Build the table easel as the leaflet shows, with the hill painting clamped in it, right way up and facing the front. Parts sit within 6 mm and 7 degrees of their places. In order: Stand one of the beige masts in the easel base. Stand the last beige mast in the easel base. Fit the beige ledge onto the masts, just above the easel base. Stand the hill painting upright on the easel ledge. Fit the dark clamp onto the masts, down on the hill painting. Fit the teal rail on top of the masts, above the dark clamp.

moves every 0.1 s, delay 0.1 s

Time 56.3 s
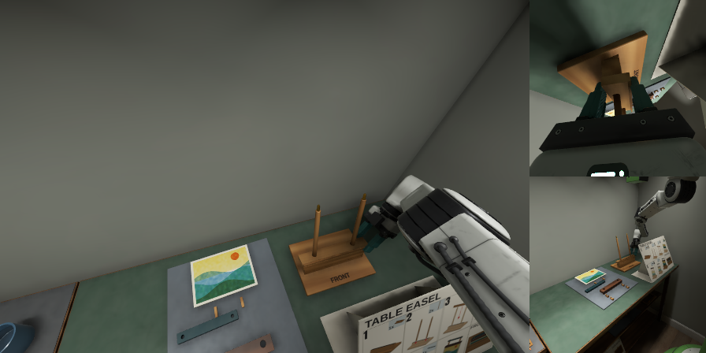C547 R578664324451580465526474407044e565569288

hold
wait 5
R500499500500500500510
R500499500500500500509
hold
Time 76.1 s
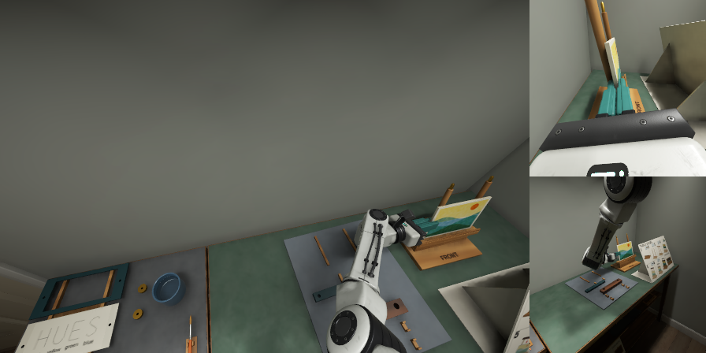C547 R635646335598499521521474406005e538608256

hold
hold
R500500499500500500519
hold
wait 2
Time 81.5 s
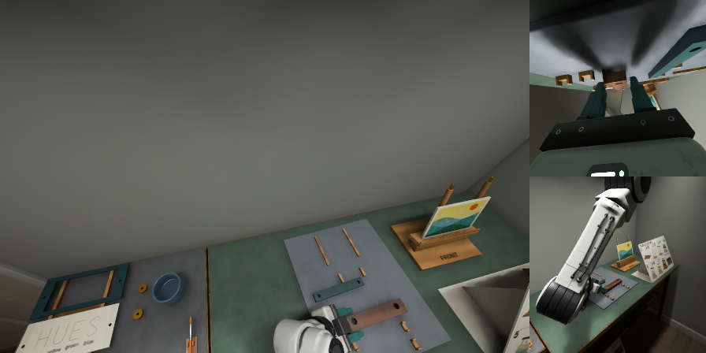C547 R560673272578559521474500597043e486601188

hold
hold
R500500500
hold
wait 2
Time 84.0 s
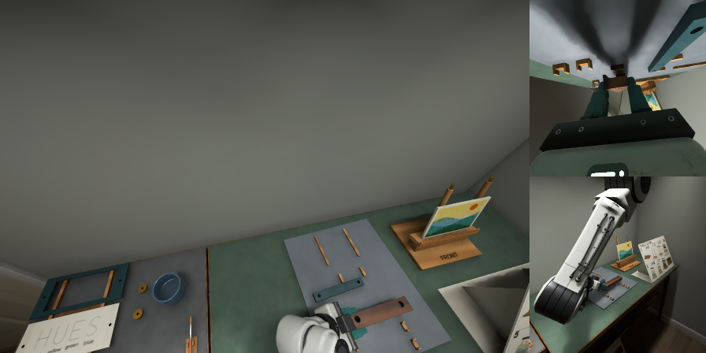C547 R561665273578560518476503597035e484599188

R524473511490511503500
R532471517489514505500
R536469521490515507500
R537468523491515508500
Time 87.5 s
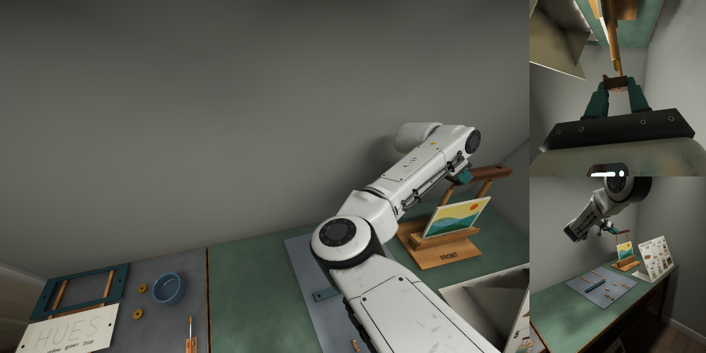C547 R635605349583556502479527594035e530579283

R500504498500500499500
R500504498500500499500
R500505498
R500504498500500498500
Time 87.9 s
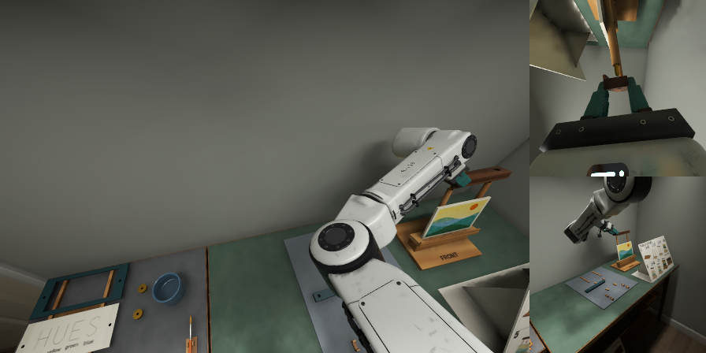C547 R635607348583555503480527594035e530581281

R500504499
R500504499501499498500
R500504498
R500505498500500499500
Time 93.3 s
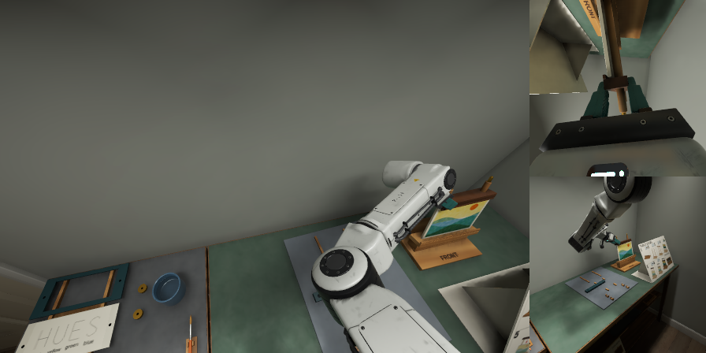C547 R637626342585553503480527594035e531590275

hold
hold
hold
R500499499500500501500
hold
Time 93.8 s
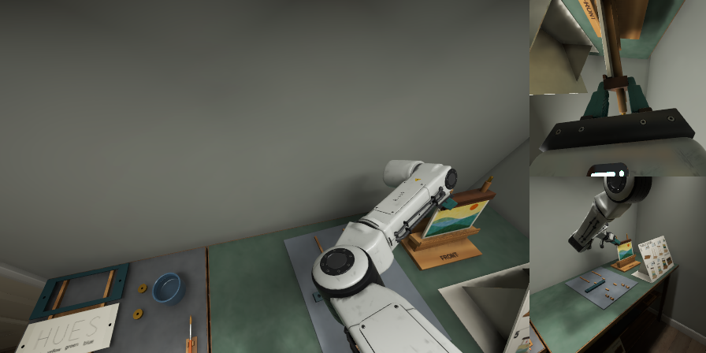C547 R637626342584555503479527594035e531590275

hold
R500500500
hold
R500500500500500501500
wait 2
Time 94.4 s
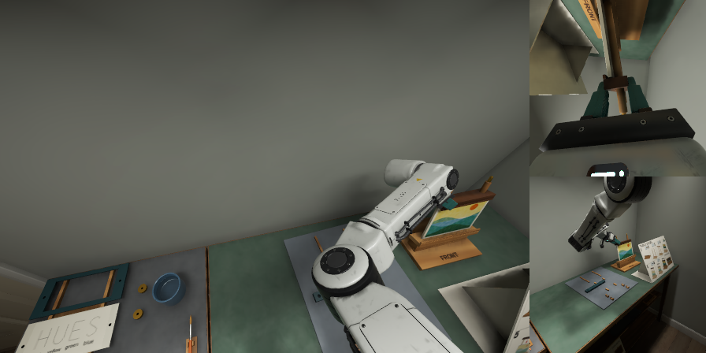C547 R637627342583556503479527594035e531589276

hold
hold
R501499500499501500510
R501499500499501500508
R500499500500500500500
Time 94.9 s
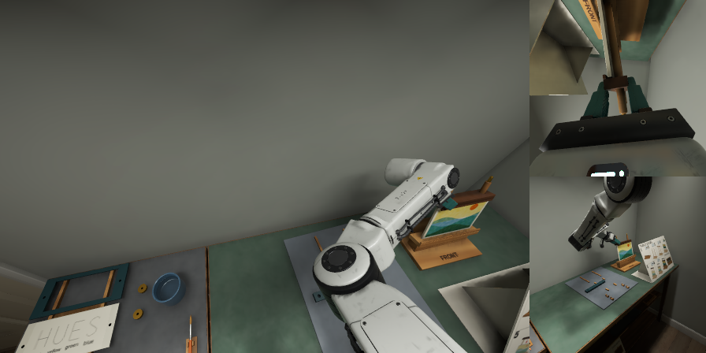C547 R637626343583556502480527594035e532589276

hold
hold
hold
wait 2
R491494499
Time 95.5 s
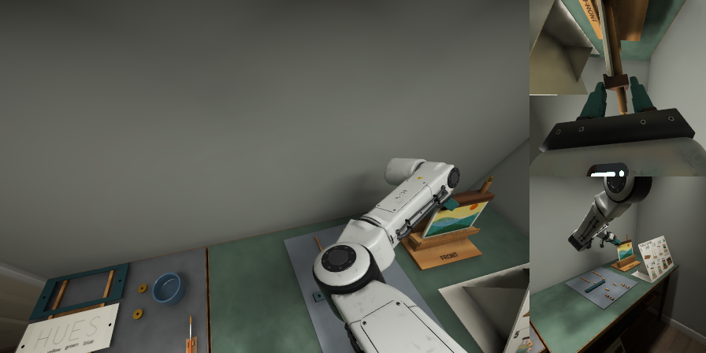C547 R637626343583556502479527594043e532589276

R483489499
R479487499501499500500e484504493
R480490497
R478498492
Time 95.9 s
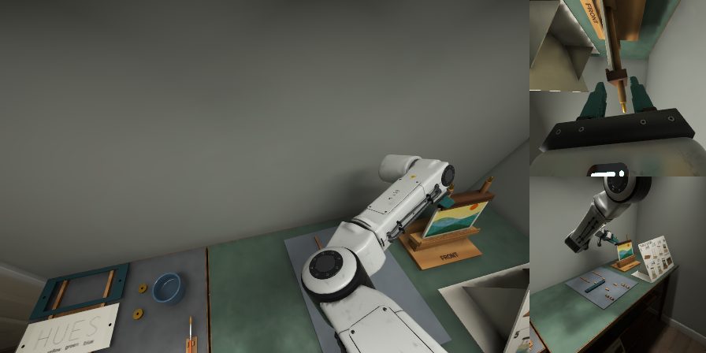C547 R629622342583556504478526594043e525590273

R474507486
R467516479501500501500
R459522474502500502500
R455526471503500502500
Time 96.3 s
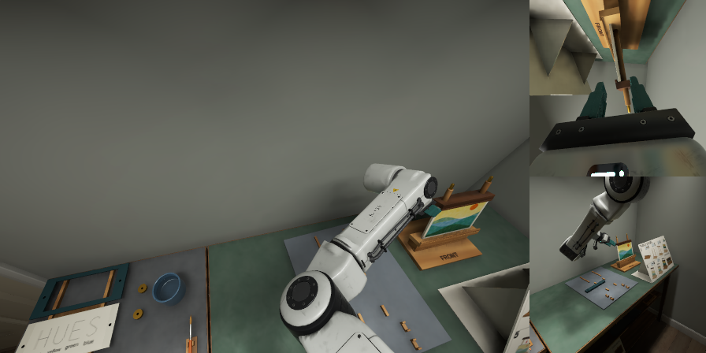C547 R615628334582557505478524594043e515598262

R454527470504500503500
R454528469504499504500
R453529469504499505500
R453530469504500505500
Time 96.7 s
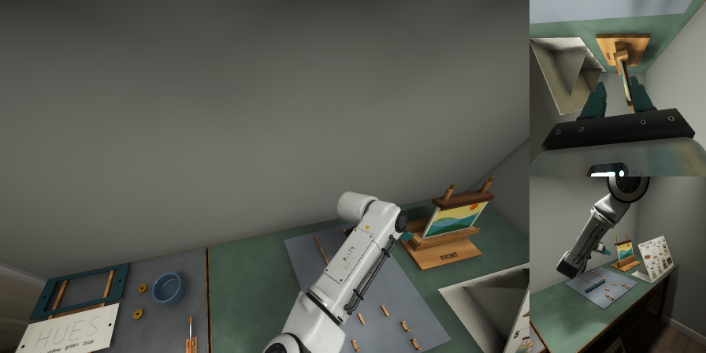C547 R595640321579561510475517595043e506608240

R454530469504500505500
R454530469503500505500
R454530469503500505500
R453531469504500506500
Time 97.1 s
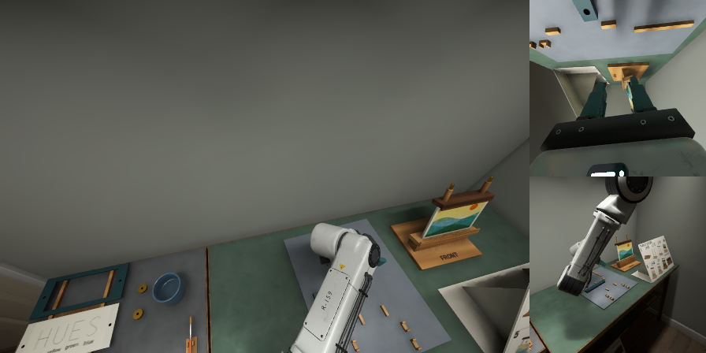C547 R575652308575565514473510596043e501611219

R454531469504500506500
R458530472503500506500
R464527476502500505500
R474521482502500505500
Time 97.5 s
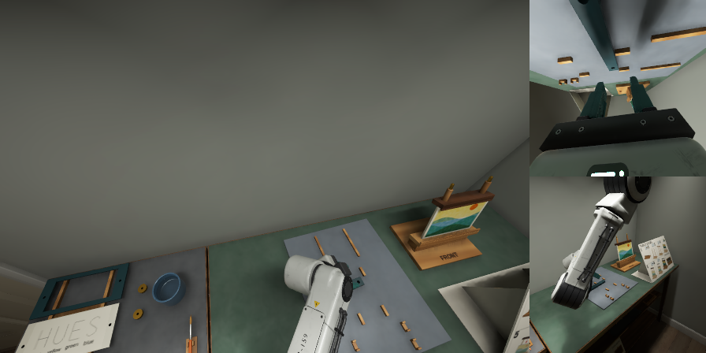C547 R558665296569570518472503596043e493608204

R484515489502500504500
R493508495
hold
hold
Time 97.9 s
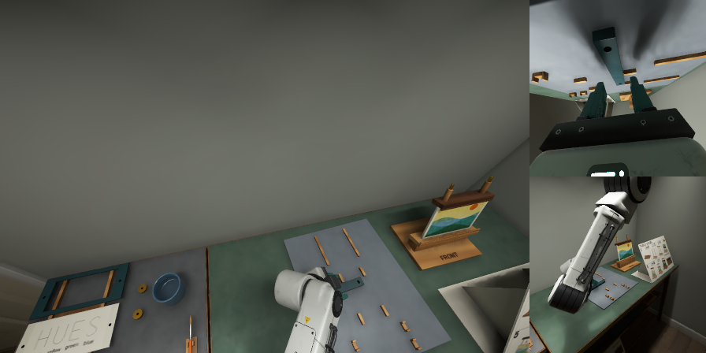C547 R553669293567572520472500596043e492607201

hold
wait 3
R504508501
R507516503
R508518503
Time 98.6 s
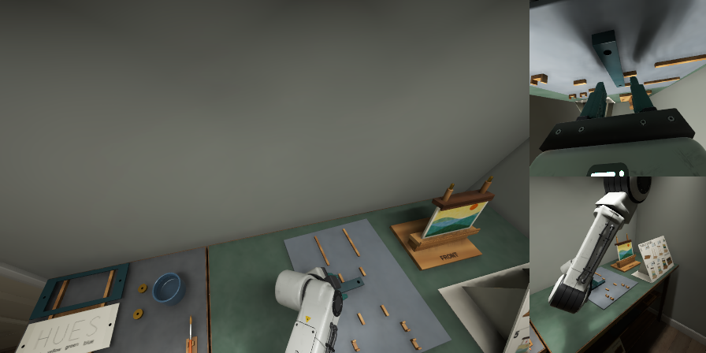C547 R555672294567572519472500596043e493608202

R506516502
R504510500
R502503500
hold
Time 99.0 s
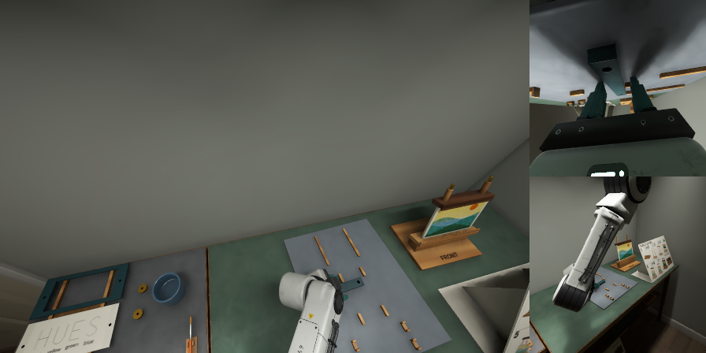C547 R557677294567572520472500596043e495609204

R500499500
hold
hold
hold
R500500500500500500469
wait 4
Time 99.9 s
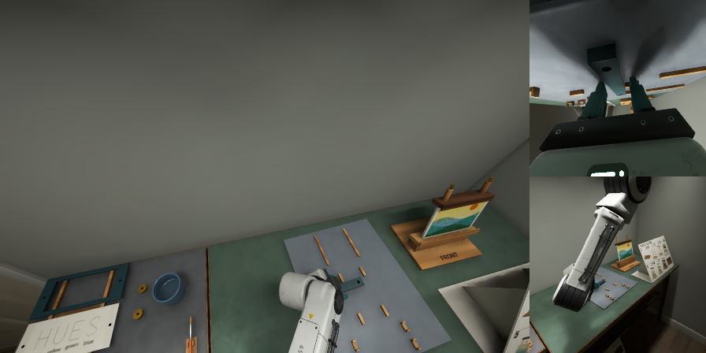C547 R557677294567572520472500596032e495609204

hold
hold
hold
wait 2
R500489500
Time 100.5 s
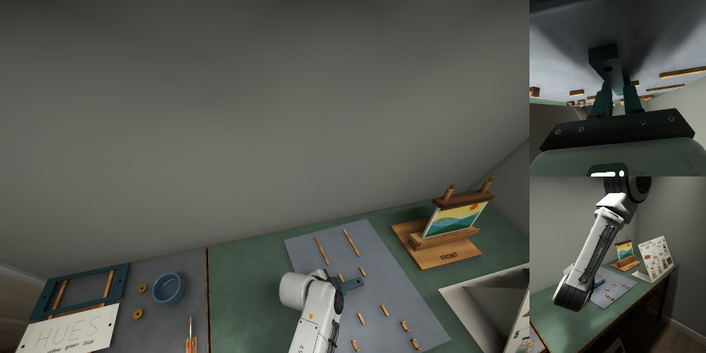C547 R557677294567572520472500596023e495609204

R501479500
R502476500500502501500
R506478502501504501500e497498503
R516477508504504504500
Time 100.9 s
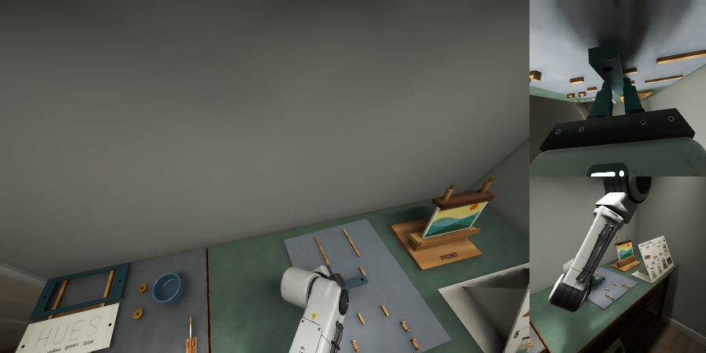C547 R558667295567572518475499597023e493608204

R528475513507503507500
R537472518509501510500
R542469522510499511500
R546466523509497511500e538519524
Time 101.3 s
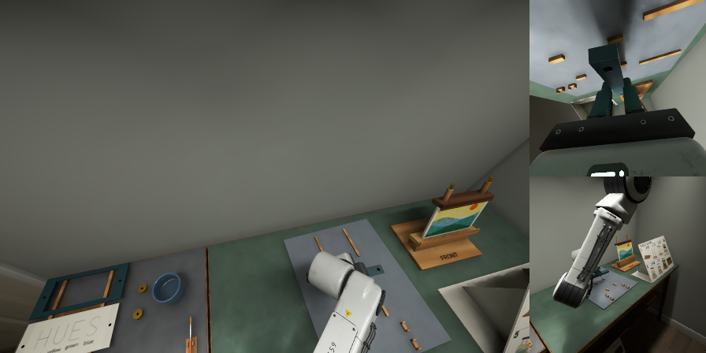C547 R572656302557578526478484596023e499612211

R546467523508496509500
R540471520505497507500
R535475517503499505500e546513521
R532478515502500503500e543510519
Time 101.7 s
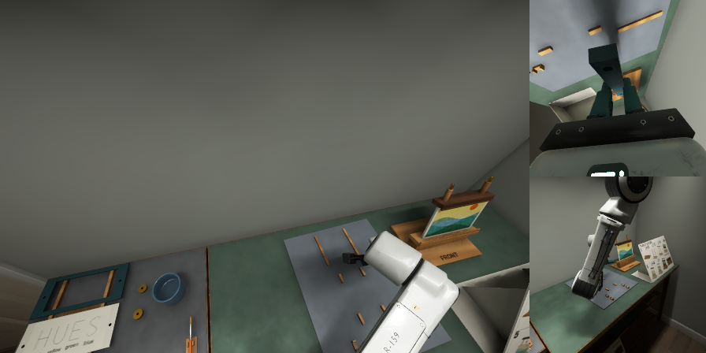C547 R590643311547582534477475594023e518618222

R530480513e526502526
R529481513499501500500e508493535
R530480513498502500500e501486542
R536476515497503499500e500479551
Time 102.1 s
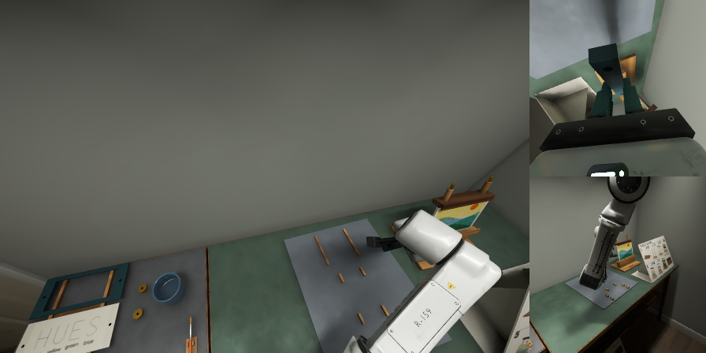C547 R602635316546583532479475595023e524616237

R544472518494504496500e505472560
R549468520491506494500e511466563
R551467520489507492500e518462559
R551467519487508491500
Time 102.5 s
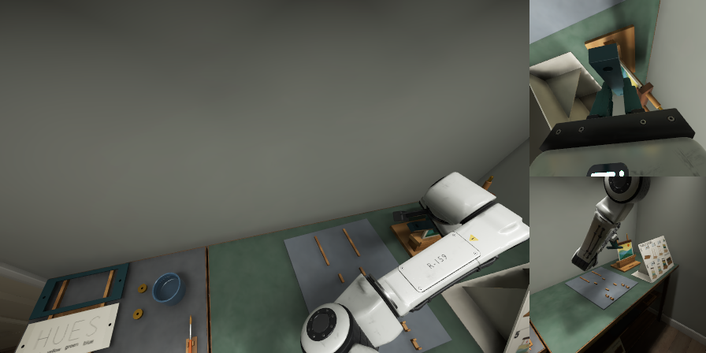C547 R622622325553583518485489598023e529602262

R551467520485508489500
R551467521483506488500
R550468523482504488500
R545472524484498490500
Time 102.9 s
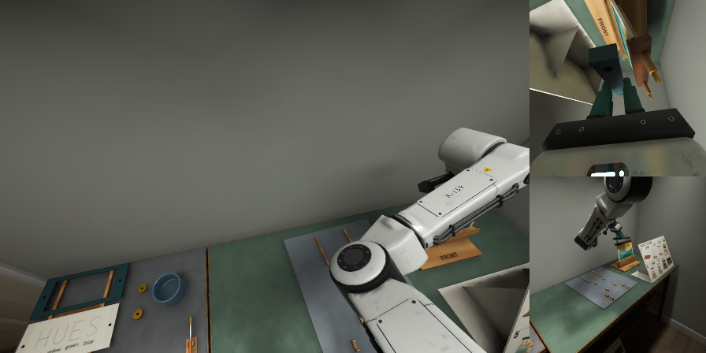C547 R644608334566574493494514599023e544585281

R537479526488491492500
R524489522493488496500
R510497517497489499500
R502501511500492501500
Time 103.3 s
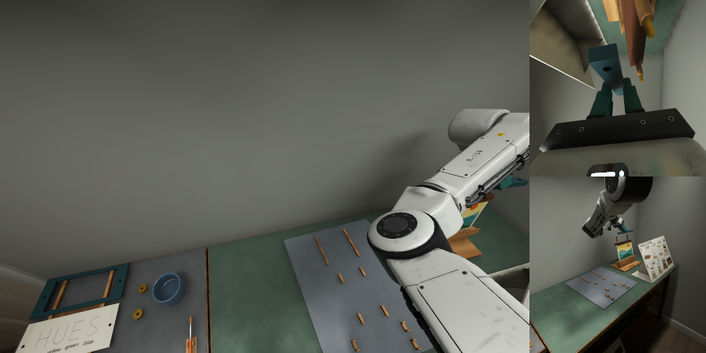C547 R656603342572569494482527595023e554577285

hold
R499500500500499500500
R499500500
hold
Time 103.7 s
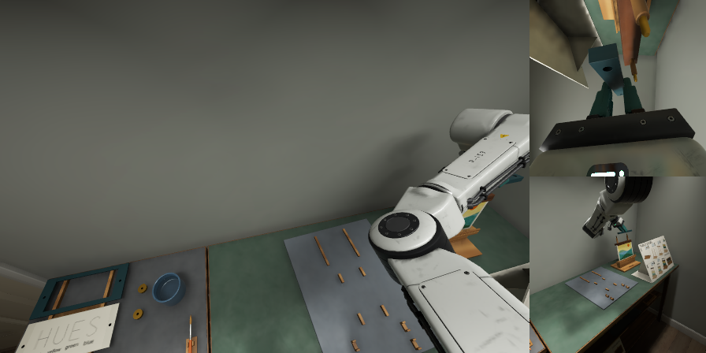C547 R656603344572569496479527594023e554577285

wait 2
R499500500
R499501502
R499501504
R499501505
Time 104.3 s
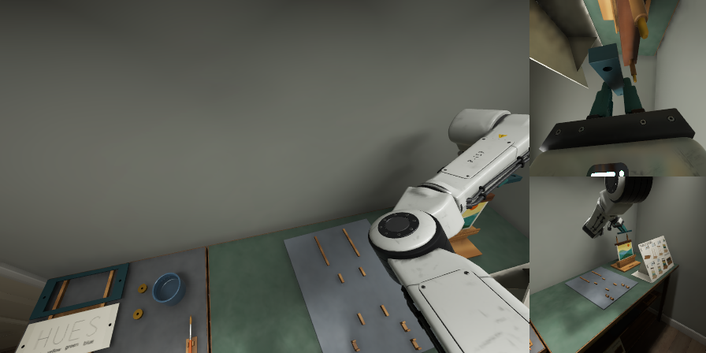C547 R655604344572569496479527594023e555577285

R498502505
R498502505
R499501505
R499501505
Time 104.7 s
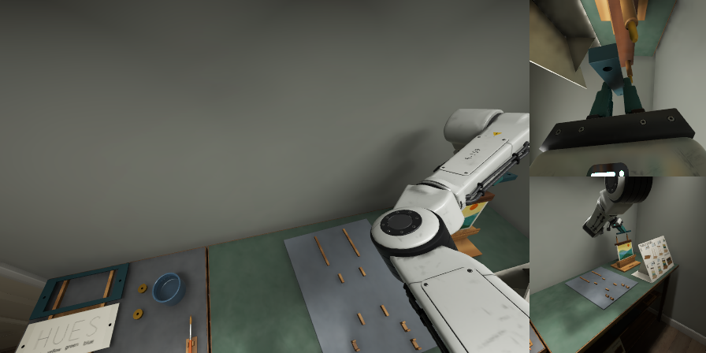C547 R655604347572569496479527594023e555576286

R499502504
R499502504
R499501505
R498501505
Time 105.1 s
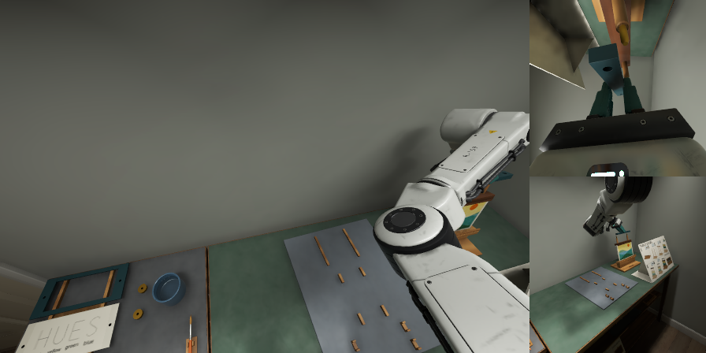C547 R654605349572569496479527594023e556574286

R498502505
R499502505
R499502505
R498502504
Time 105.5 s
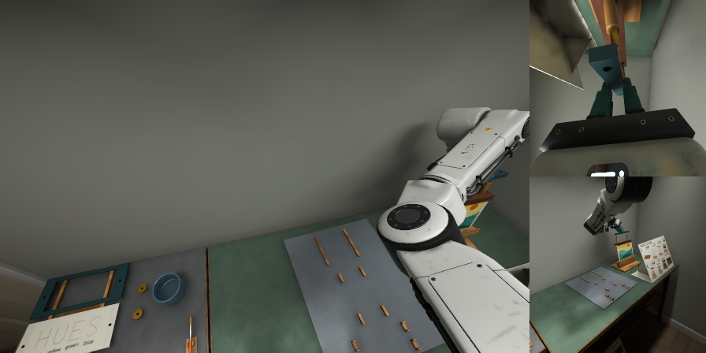C547 R654606351572569496479527594023e558573287

R499502504
R499502503
R500503502
R500504500
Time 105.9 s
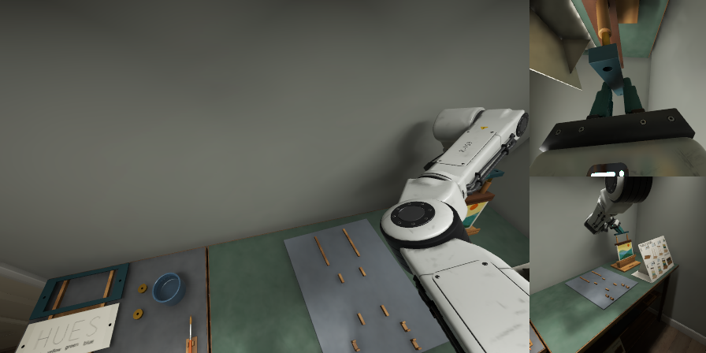C547 R653607352572569496479527594023e558572287

R500503499
R500503499
R500503499
R500504498
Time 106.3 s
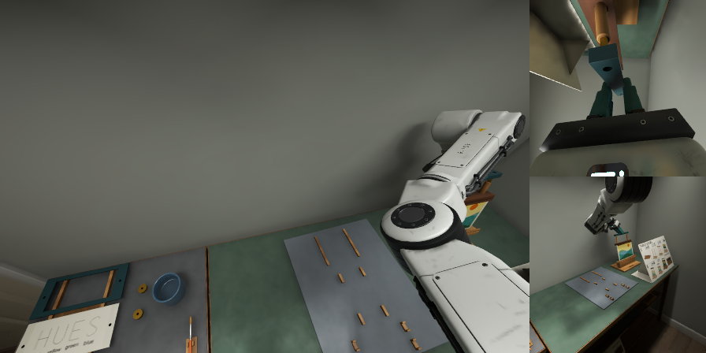C547 R653609352572569496479527594023e558573287

R500504498
R500504497
R501504497
R501504496
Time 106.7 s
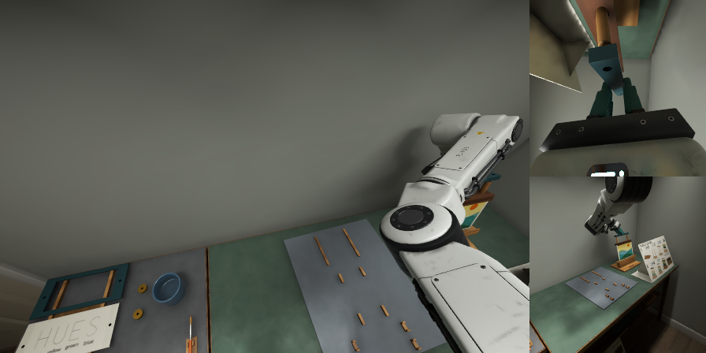C547 R653611351572569496479527594023e558574286

R501503496
R500504497
R500503498
R500502499
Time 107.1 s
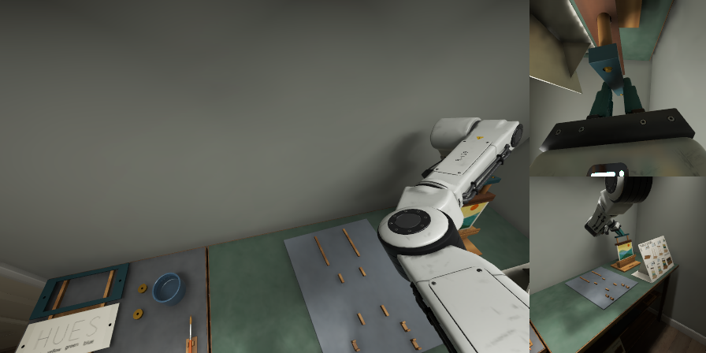C547 R654613350572569496479527594023e558576285

hold
hold
R500501499500500500510
R500501499500500500505
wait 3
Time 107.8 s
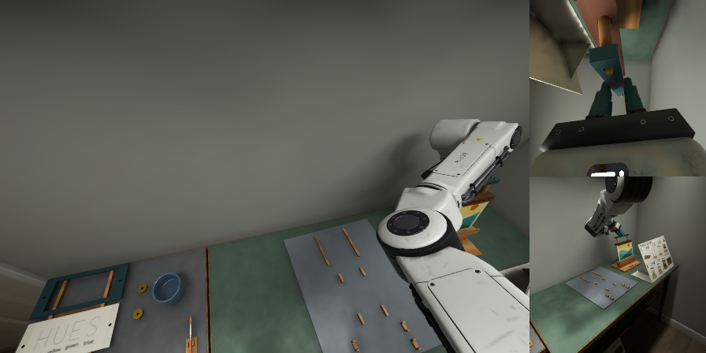C547 R654613350572569496479527594028e558576285

hold
R500499501
hold
R500499502
hold
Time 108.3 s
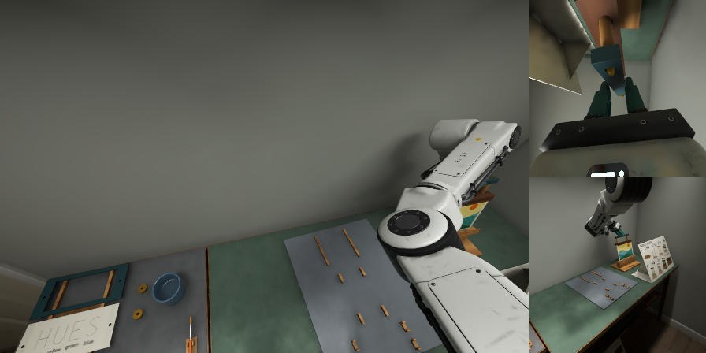C547 R654613351572569496479527594028e558576285

R500498501
R499498501
R497496501
R493493501
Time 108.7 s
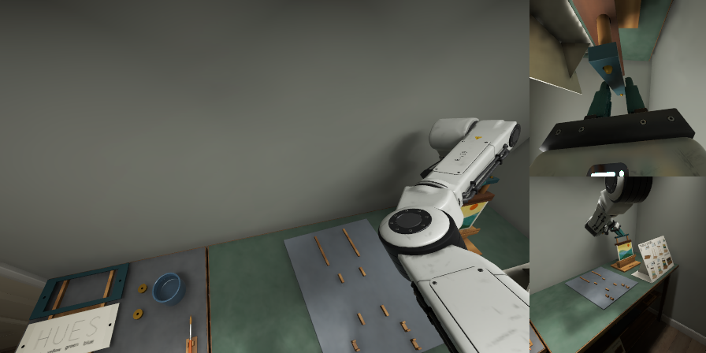C547 R653612351572569496479527594028e558575286

R486486501
R479480501
R474475501
R472473501
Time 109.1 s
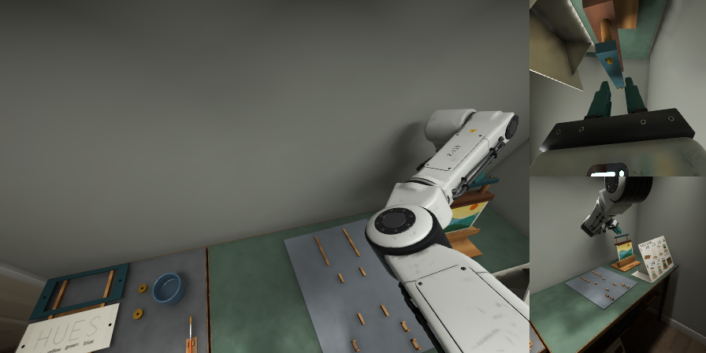C547 R645605352572569497479527594028e550575286

R469470502
R469469502
R475475501
R483484500
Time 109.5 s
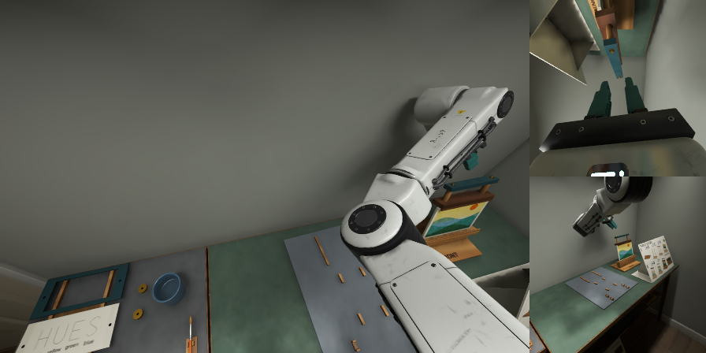C547 R633593352572569497479527594028e541573287

R492492500
hold
hold
hold
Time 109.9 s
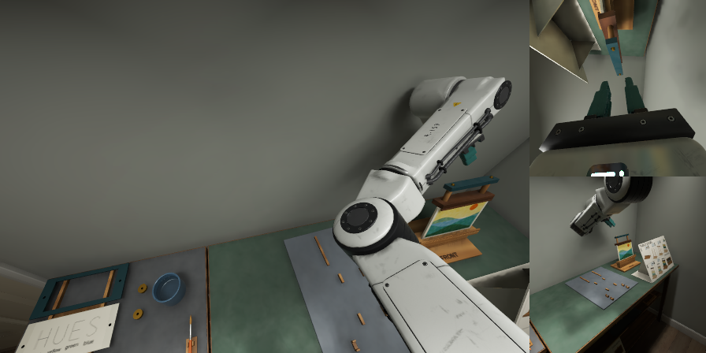C547 R631591352572569496479527594028e539573287

hold
hold
hold
hold
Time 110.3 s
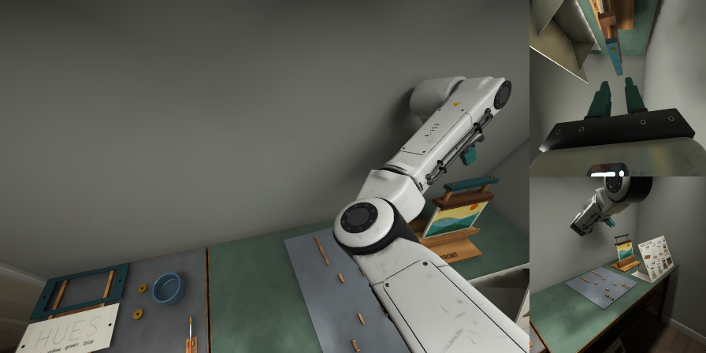C547 R631591352572569496479527594028e539573287

hold
hold
hold
hold
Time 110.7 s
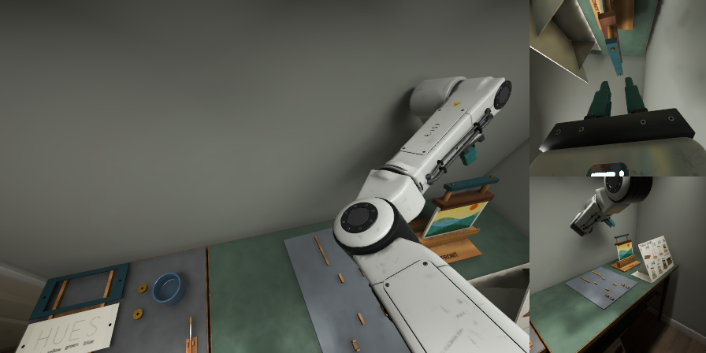C547 R631591352572569496479527594028e539573287

done
